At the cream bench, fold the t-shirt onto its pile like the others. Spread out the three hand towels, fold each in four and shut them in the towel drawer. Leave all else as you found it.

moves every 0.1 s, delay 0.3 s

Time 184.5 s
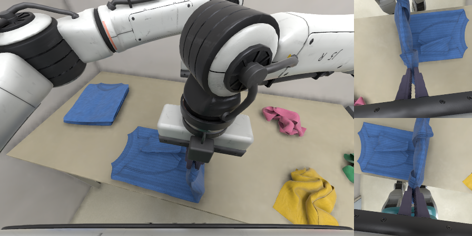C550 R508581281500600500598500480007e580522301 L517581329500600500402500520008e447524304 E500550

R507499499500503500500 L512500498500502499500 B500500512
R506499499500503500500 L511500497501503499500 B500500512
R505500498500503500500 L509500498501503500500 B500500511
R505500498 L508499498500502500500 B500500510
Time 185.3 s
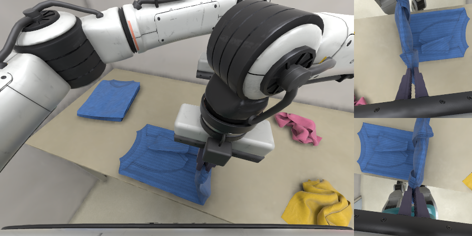C550 R513581280500600500596500471007e586522299 L527581326500600500404500529008e456523302 E500550

R502500499500501500500 L505500498 B500500504
R502500499 L504500499500501500500
R502500500 L503500500500501500500
R502500500500501500500 L503500500
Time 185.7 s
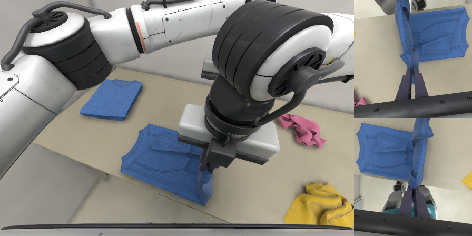C550 R515581280501600500595500469007e587522299 L530581325500600500405500530008e459523301 E500550

L502500499
hold
L500500500500501500500
L500500500
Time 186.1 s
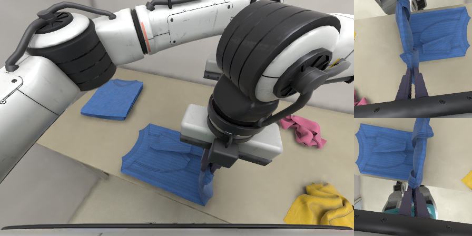C550 R515581280501600500595500468007e587522299 L531581325500600500405500531008e460523301 E500550

hold
hold
hold
hold
R488502504500500501500 L489502504
